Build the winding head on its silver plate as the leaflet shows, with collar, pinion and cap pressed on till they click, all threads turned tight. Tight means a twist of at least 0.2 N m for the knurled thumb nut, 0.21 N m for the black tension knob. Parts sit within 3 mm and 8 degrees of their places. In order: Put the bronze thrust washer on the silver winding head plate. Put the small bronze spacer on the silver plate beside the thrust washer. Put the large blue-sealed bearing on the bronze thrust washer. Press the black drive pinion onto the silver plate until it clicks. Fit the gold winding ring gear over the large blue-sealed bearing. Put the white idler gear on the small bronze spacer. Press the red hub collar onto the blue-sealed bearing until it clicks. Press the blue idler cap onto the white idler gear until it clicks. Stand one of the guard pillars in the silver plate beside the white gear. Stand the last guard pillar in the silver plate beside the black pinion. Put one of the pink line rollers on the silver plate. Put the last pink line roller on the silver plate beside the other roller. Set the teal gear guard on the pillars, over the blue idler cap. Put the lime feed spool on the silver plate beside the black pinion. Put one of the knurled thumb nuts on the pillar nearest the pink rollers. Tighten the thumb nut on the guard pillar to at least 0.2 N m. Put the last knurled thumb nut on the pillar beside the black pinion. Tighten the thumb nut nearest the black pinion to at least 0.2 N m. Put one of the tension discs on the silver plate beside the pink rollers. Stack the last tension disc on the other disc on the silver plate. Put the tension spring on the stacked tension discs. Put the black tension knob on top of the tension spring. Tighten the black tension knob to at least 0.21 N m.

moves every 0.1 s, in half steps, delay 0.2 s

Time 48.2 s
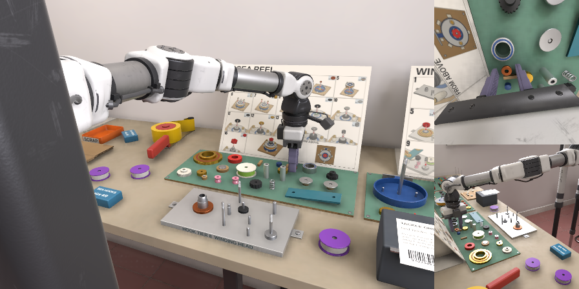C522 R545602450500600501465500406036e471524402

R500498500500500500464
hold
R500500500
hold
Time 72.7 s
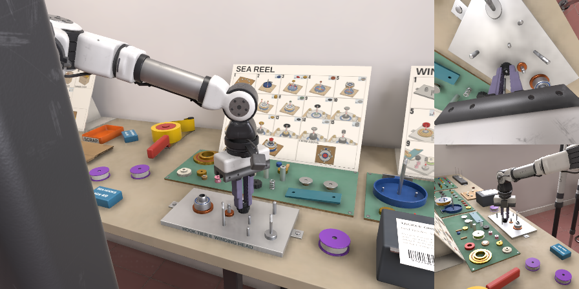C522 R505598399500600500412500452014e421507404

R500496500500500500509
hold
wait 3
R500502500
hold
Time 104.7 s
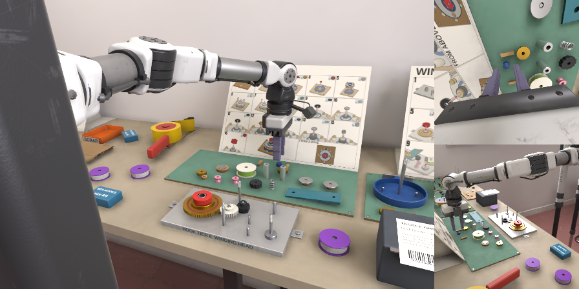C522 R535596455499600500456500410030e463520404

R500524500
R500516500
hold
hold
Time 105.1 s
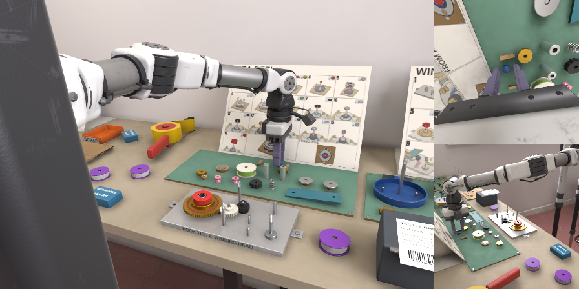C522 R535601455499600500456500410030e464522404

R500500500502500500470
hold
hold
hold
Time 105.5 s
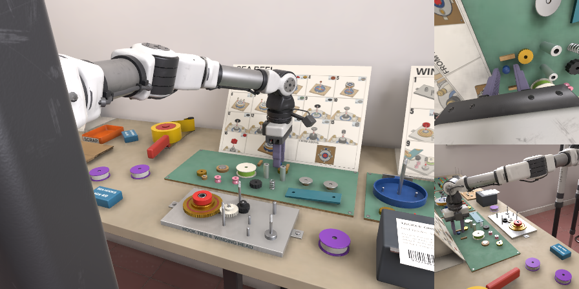C522 R535601455499600501456500410030e464522404

hold
hold
hold
hold
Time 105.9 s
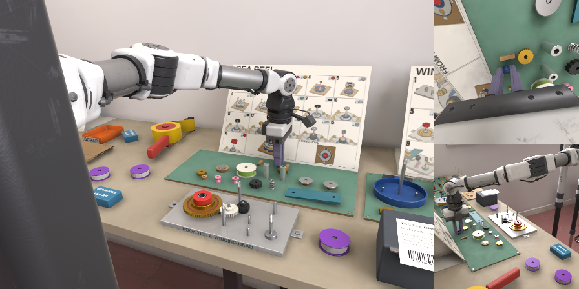C522 R535601455499600501456500410015e464522404

hold
hold
R500500500500500500510
R500500500500500500507
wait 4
R500502500
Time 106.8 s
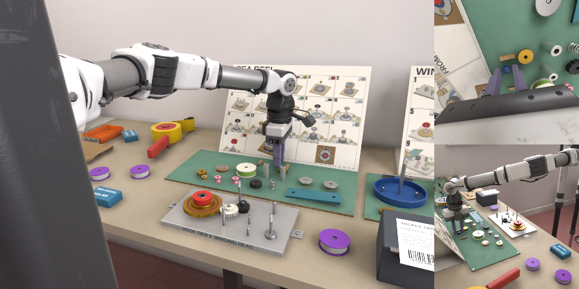C522 R535601455499600501456500410022e464522404

R502508498
R502510498
hold
hold
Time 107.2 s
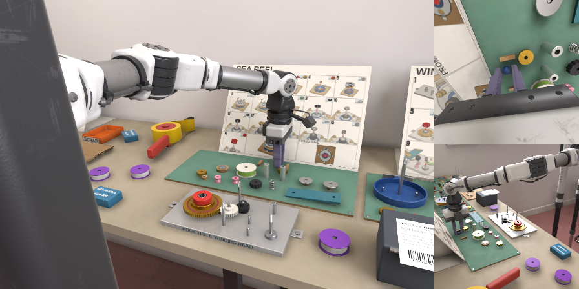C522 R536602455499600501456500410022e464523404

R500500500500500498478
hold
hold
hold
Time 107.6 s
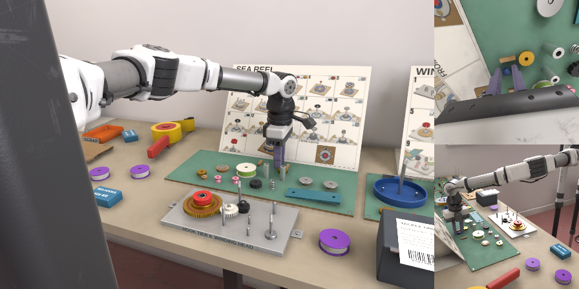C522 R535602455500600501456501410015e463523404

hold
hold
R500488500
R498472498
R489450484
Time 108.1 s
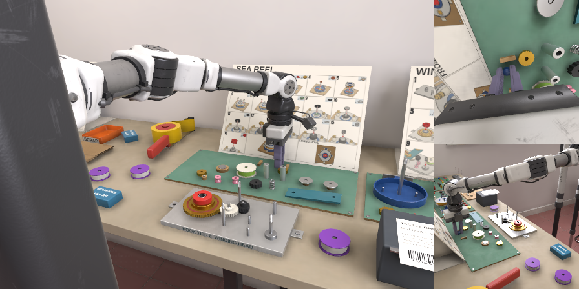C522 R536602455500600501456501410015e463522404

R476436465498498500500
R459440441498496500500
R445454418
R437468406498496502500
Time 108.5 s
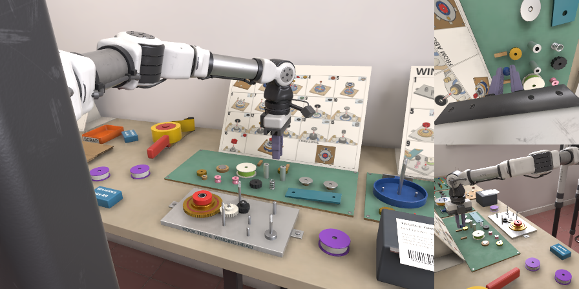C522 R531591448500600501457501410015e453514406

R436474404
R436478402498496502500
R436480402
R436482402498496500500
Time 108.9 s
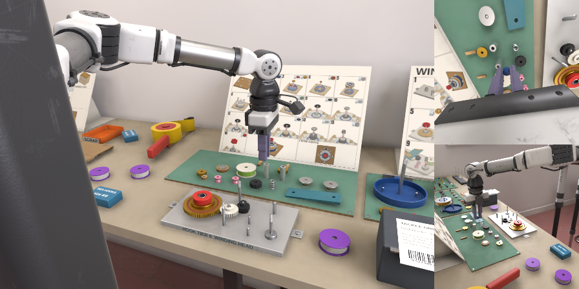C522 R518585429500600501459501409015e434505405

R436484402498496500500
R436492402498496502500
R439506404498496502500
R450530421
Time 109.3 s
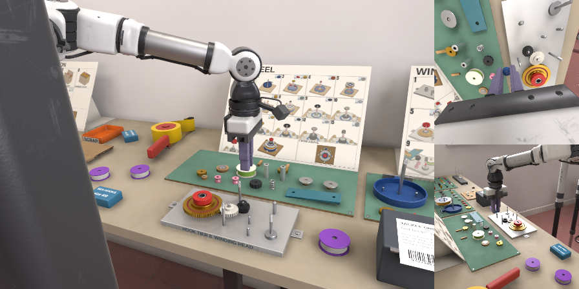C522 R505582409500600501461501408015e419498401

R463552442498498500500
R480552467498498500500
R493538486500498500500
R498520498
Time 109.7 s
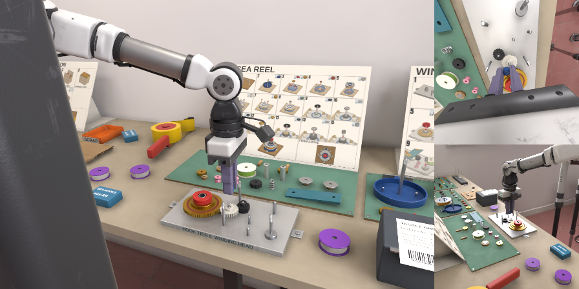C522 R497591396500600500463500407015e413500400

hold
hold
hold
hold
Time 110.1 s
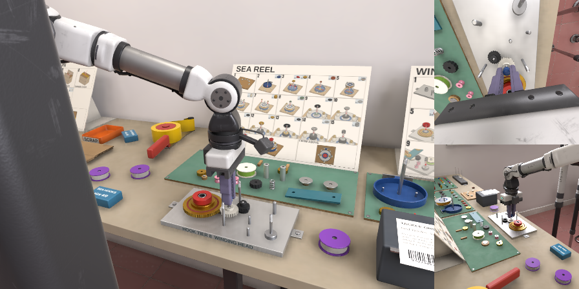C522 R497592396500600500463500407015e413501400

R500502502
R500506502
R500510500
R500512500
R500512500
R500512500
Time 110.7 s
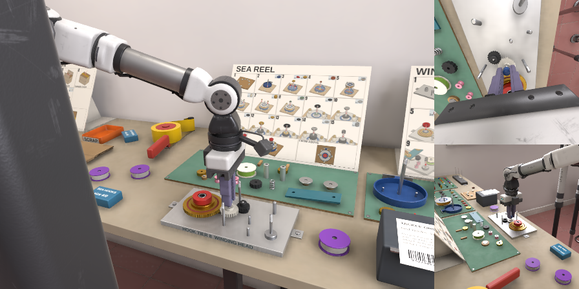C522 R497594396500600500463500407015e413502400

hold
hold
R500506500
R500510500
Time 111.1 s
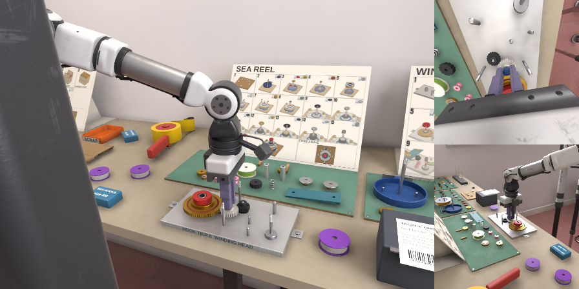C522 R497596396500600500463500407015e414503401

R500514500
R500518500
hold
R500516500
R500512500
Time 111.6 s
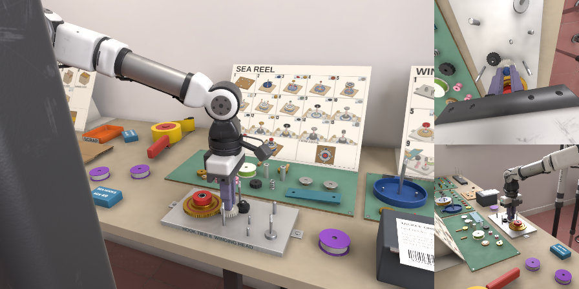C522 R497596396500600500463500407015e414503401

R500506500
R500502500
R500498500
hold
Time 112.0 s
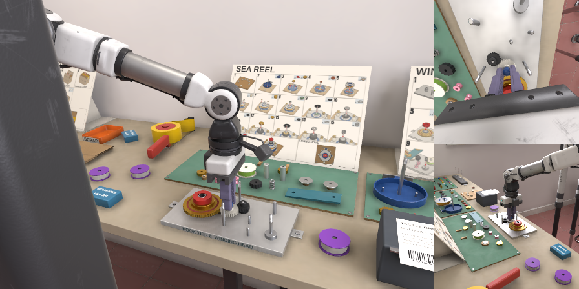C522 R497596396500600500463500407015e414503401

hold
R500498500500498500510
R500498500500498500508
hold
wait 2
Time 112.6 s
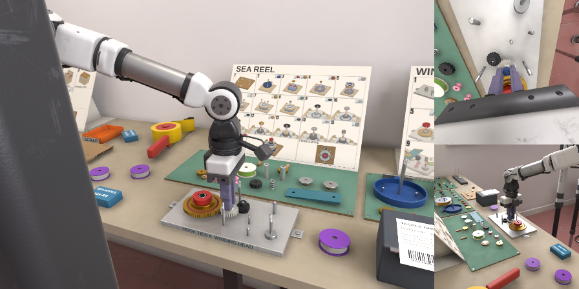C522 R497596396500600500464500407025e414503401

R500500500
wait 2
R500486500500502500500
R502470502500506500500
R507446514500518500500
R517432530500530500500
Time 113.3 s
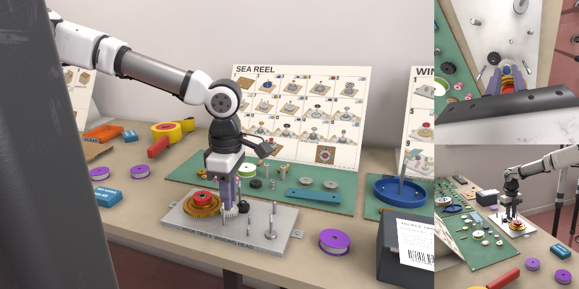C522 R497592396500600500461500408023e413501400

R536440556500540500500
R552462580500546502500
R561490596500550502500
R562506600500552500506
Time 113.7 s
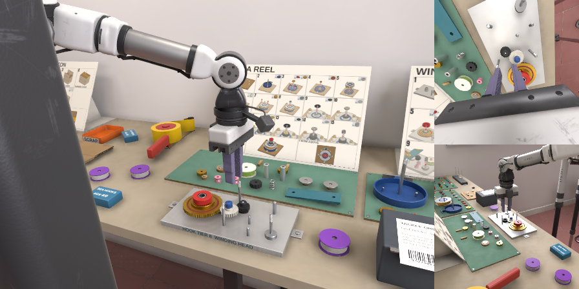C522 R505581409499600500437499423023e417497401

R562518600500554498500
R562522598502554498500
R557524591502550500500
R549524581502546500500
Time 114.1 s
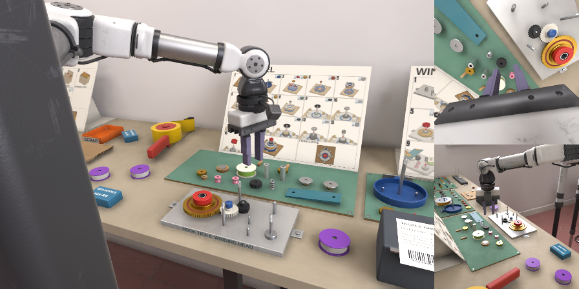C522 R518584429500600499413499451029e431505405

R532526553502540500500
R515526527502530498500
R504518509502518498500
hold
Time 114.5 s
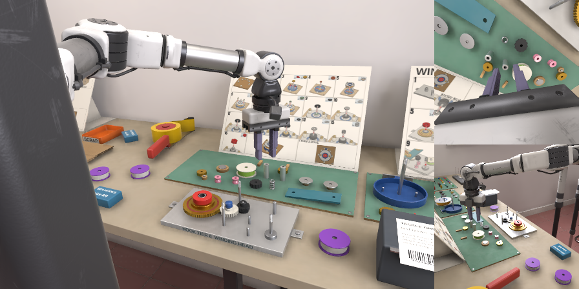C522 R523588438499600500404499473029e442511407

hold
R500500500
hold
R500506500
R500514500
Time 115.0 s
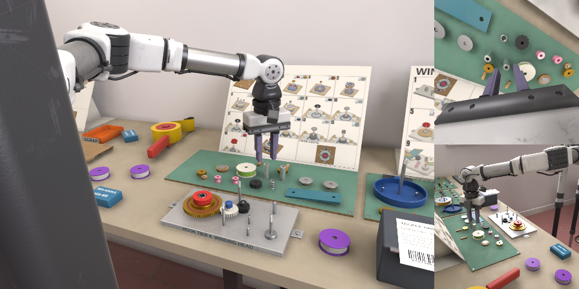C522 R523589439500600500403500476029e442512407

R500526500
R502534500
R502530500
R500522500
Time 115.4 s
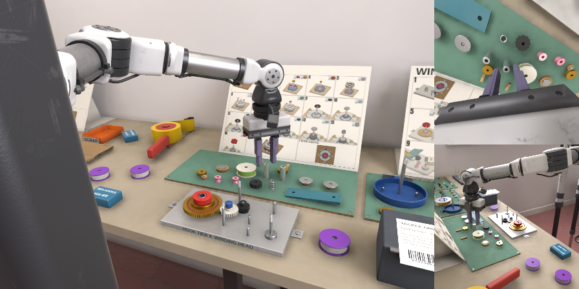C522 R524594439500600500403500476029e442514407

hold
hold
R500500500
R500500500500500500471
